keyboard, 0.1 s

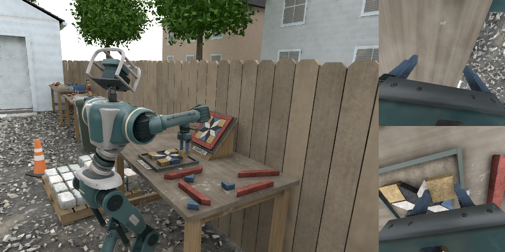R -16 533 1577, 0 100 -1, 54 -1 -84, 58. L -391 523 1797, 1 100 -1, -87 0 -50, 110. Base. Camera 623, 1 23 97, 100 -3 0

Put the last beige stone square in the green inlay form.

R> a1 f1 w2 x6 L> a1 w1
